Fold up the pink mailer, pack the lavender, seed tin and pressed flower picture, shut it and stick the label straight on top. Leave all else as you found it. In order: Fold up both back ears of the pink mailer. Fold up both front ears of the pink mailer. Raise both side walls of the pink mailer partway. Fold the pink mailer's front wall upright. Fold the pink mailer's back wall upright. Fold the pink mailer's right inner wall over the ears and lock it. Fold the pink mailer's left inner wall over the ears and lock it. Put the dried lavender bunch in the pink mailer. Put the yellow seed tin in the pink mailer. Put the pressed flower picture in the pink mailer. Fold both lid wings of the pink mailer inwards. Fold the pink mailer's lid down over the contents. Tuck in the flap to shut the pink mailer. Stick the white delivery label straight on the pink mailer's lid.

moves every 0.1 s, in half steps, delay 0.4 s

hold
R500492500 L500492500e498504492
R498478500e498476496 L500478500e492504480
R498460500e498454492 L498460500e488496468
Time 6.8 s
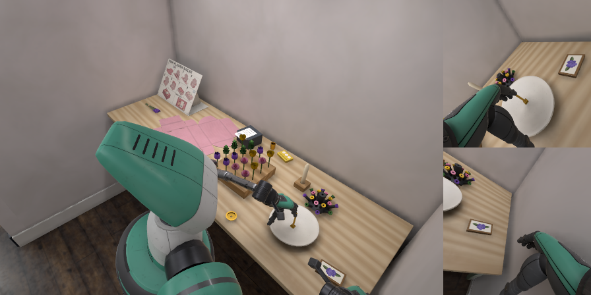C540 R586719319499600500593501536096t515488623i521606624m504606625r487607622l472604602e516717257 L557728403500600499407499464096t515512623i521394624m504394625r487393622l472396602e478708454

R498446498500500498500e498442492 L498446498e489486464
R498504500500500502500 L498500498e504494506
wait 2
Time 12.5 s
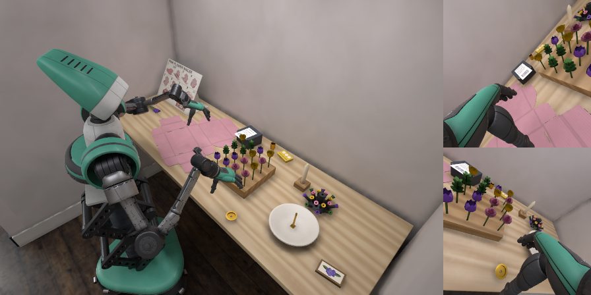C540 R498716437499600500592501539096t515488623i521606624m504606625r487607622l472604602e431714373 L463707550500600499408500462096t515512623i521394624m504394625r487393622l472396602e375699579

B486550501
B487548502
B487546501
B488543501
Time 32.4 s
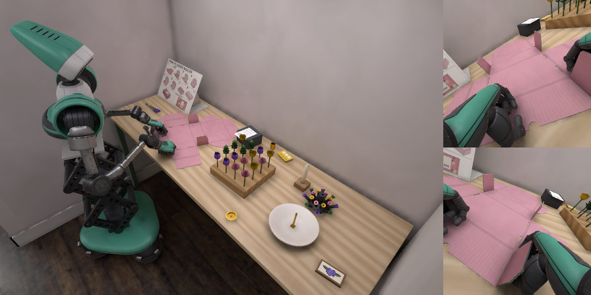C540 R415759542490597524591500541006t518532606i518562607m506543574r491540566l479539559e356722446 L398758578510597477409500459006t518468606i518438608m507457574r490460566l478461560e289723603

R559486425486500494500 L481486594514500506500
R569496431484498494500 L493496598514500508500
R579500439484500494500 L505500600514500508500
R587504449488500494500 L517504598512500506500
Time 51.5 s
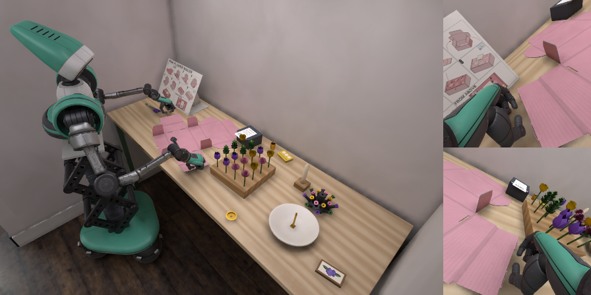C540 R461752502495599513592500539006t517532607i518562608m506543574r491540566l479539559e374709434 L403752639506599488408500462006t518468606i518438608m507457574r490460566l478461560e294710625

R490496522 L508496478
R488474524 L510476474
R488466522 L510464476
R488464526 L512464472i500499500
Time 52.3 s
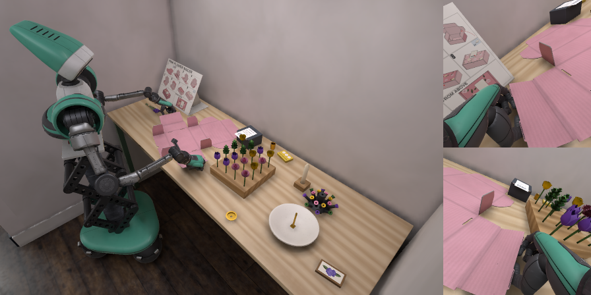C540 R460755506492598520592500538006t517532607i518563608m506543574r491540566l479539559e374711436 L405755635509598481408500460006t517468606i518438608m507457574r490460566l478461560e294712623

R477518550488500496500 L521518448512502506500
R483536538488498496500 L517536462510502506500
R492548522490498496500 L510548480508502506500
R496540510492500498500t499500500 L504540490506500504500
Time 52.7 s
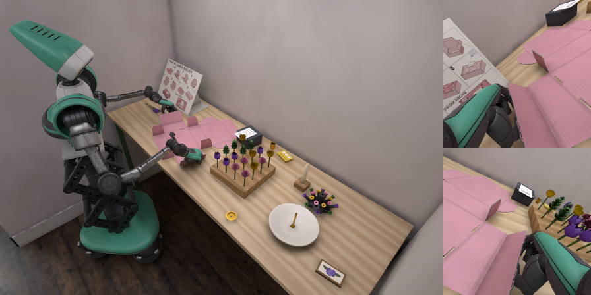C540 R457751513495599514592499538006t517532606i518562608m506543574r491540566l479539559e375712439 L408750628507599487408501460007t517468606i518437608m507457574r490460566l478461560e298713622

R496524506494500498500 L502524492506500502500
R498508508t499500501 L502510490
R494504510 L504504488
R494496512 L504494488
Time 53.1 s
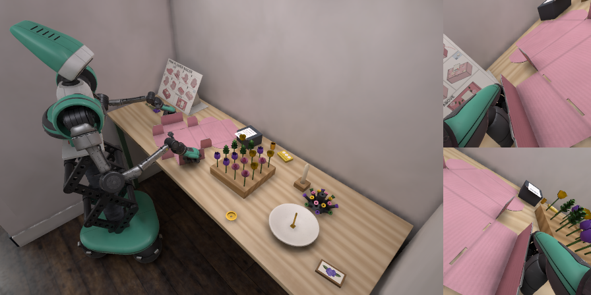C540 R454759519497600507592500539006t518532606i518562608m506543574r491540566l479539559e375715444 L411758622502600493408499461006t517468606i518438608m507457574r490460566l478461560e302716618

R494488512 L506486486
R494482514502500500500t502500500 L506480486498500498500t502500501
R494480514504500502500 L506478486
R492480514506498502500 L506480484496502498500
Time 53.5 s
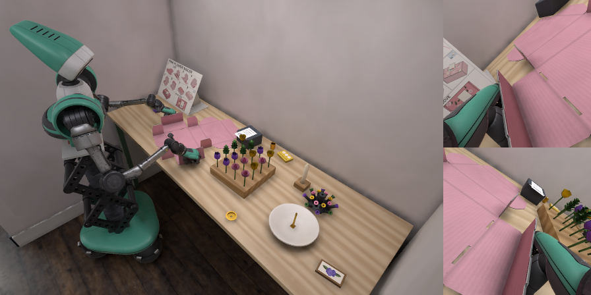C540 R454761520498600505592500539006t516532606i518562608m506543574r491540566l479539559e375716446 L411760621502600495408500461006t516468606i518438608m507457574r490460566l478461560e302717617

R492478516506498504500t503500501 L506480484494502498500
R490474520508498504500 L508474480490502496500t503500501
R488468524510498504500t504500501 L510468474488502496500
R486468528512498506500 L512466470488502496500t504500500
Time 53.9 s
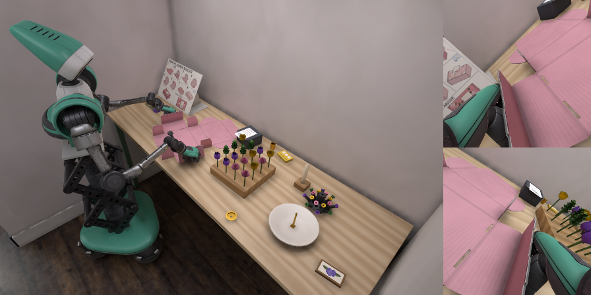C540 R454757521498600506593500538006t516532606i518562608m506543574r491540566l479539559e375716446 L411756620503600494408500460006t516468606i518437608m507457574r490460566l478461560e303717617

R484472532510498506500 L514470468488502496500
R484476534510498506500t504499501 L514476466488502496500
R484480532510498506500 L512480466490502496500
R480490520t504498501 L500490472t504500501
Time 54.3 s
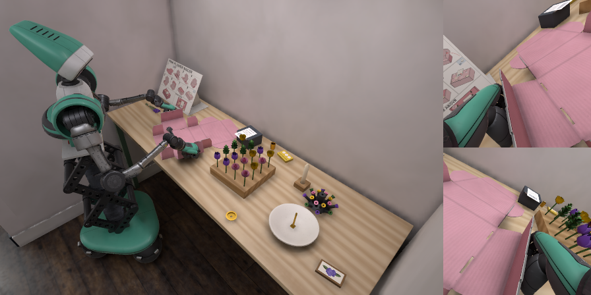C540 R453751523496599512592499538005t516532606i518563608m506543574r491540566l479539559e376716446 L412750617505599488408500460006t516468606i518438608m507457574r490460566l478461560e303717617

R480502502t504498502 L486502484
R494522472496500498500 L476518516504500504500t502502502
R513530448492500496500t502496503 L471524548508500504500
R523512436490500496500 L471508564508500504500e472478530
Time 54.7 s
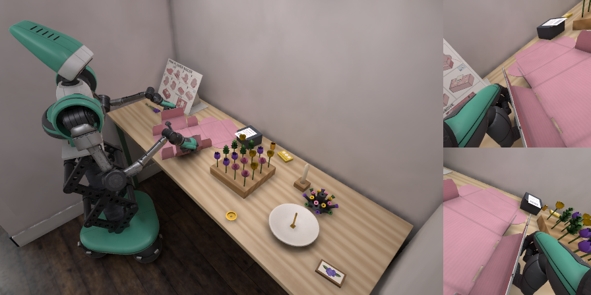C540 R450745529492598520592500539004t518533605i518562608m506543574r491540566l479539559e377716448 L415744612509598481408501461005t518467606i518438607m507457574r490460566l478461560e305717616

R527478438t499498501 L473480562506500502500t500501500
R521448450494500498500t497501499 L479448552506500502500t499500500
R515430464492500498500 L484430534506500502500t498500499
R506420486492500496500 L494418514508498504500
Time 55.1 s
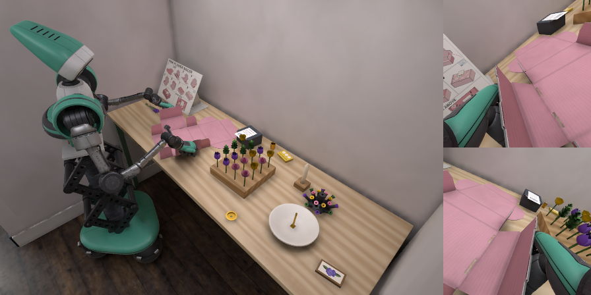C540 R450749522493598516592500539006t521531607i518562608m506543574r491540566l479539559e374716444 L410748616506598484408500461006t520468607i518438608m507457574r490460566l478461560e301717617

R496420506492500496500 L502418494508498504500
R488422526492500496500 L512424472508500504500t499500500
R483432538492500498500 L519432462506500504500
R488458530 L514458472504500502500
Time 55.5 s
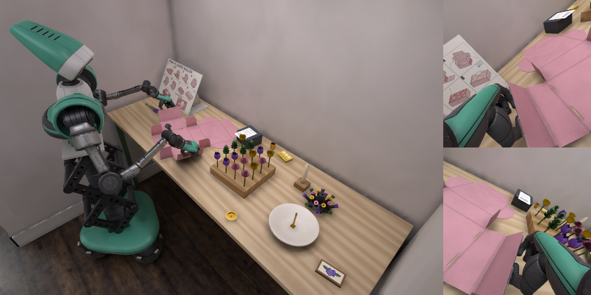C540 R454738513495599512592500539006t518531607i518562608m506543574r491540566l479539559e376711438 L406737626506599488408501461006t519469607i518438608m507457574r490460566l478461560e298712624

L506484488
R498498500500500500500
hold
R500500500
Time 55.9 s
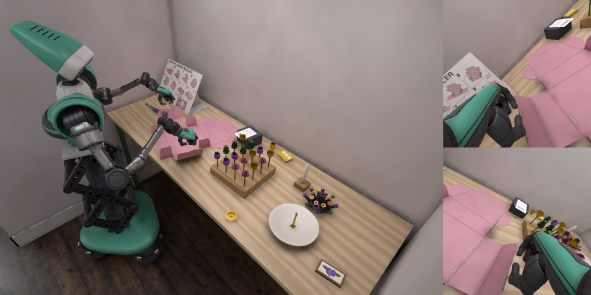C540 R452723518497600507592500539006t518531607i518562608m506543574r491540566l479539559e384709441 L408722621503600493408500461006t518468606i518438608m507457574r490460566l478461560e306709627

L500500500e508518478
Le517536454
L500500498e523544438
Le525542434
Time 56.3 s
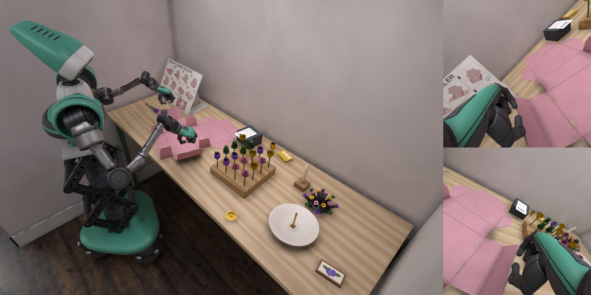C540 R452722519497600506592500539006t518531607i518562608m506543574r491540566l479539559e385708443 L409722620503600494408500461006t518468606i518438608m507457574r490460566l478461560e308709627

Le529538432
Le529532430
Le525522442
hold
